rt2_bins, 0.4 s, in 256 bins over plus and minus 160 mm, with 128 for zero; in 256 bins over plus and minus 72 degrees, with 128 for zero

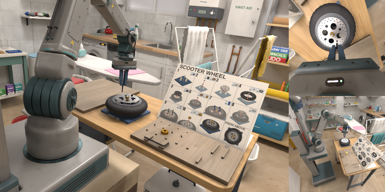R 545 102 151, -1 0 -100, -83 56 1, 8. Base. Camera -304 -491 482, 82 45 -35, 51 -85 10

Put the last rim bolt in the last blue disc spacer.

0 128 127 117 128 128 128 254 128 128 128
